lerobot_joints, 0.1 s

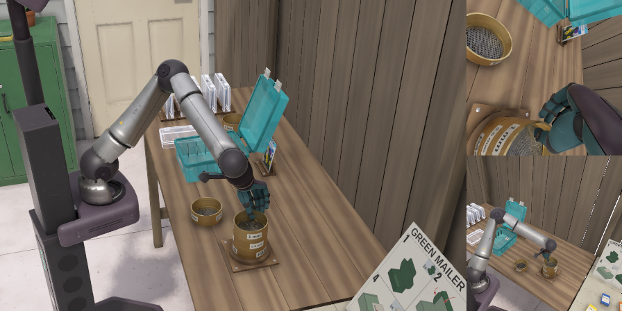R joints 8 45 -67 98 -106 -80 32, 403 -333 111, 8 -31 -95, 68 71 -17, 15, tips 14 32 124, 18 63 125, 4 60 125, -12 59 121, -27 60 109. Torso joints 645. Base. Camera -308 -1398 1117, 44 72 -53, 86 -51 0
{"j1.pos": 8.0, "j2.pos": 44.5, "j3.pos": -67.4, "j4.pos": 98.2, "j5.pos": -106.3, "j6.pos": -80.5, "j7.pos": 31.7, "grip.pos": 16, "thumb_x.pos": 14.1, "thumb_y.pos": 31.6, "thumb_z.pos": 123.8, "index_x.pos": 18.2, "index_y.pos": 63.4, "index_z.pos": 125.3, "middle_x.pos": 3.5, "middle_y.pos": 60.3, "middle_z.pos": 124.9, "ring_x.pos": -12.1, "ring_y.pos": 59.4, "ring_z.pos": 121.3, "little_x.pos": -27.3, "little_y.pos": 60.1, "little_z.pos": 109.4, "t1.pos": 644.8, "forward.pos": 0.0, "left.pos": 0.0, "turn_left.pos": 0.0}

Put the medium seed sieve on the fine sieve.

{"j1.pos": 7.8, "j2.pos": 44.0, "j3.pos": -67.9, "j4.pos": 97.8, "j5.pos": -106.9, "j6.pos": -80.9, "j7.pos": 32.4, "grip.pos": 20, "thumb_x.pos": 15.0, "thumb_y.pos": 29.0, "thumb_z.pos": 124.6, "index_x.pos": 20.6, "index_y.pos": 64.5, "index_z.pos": 125.6, "middle_x.pos": 3.5, "middle_y.pos": 63.8, "middle_z.pos": 125.6, "ring_x.pos": -12.1, "ring_y.pos": 64.9, "ring_z.pos": 121.2, "little_x.pos": -27.3, "little_y.pos": 66.4, "little_z.pos": 109.4, "t1.pos": 644.8, "forward.pos": 0.0, "left.pos": 0.0, "turn_left.pos": 0.0}
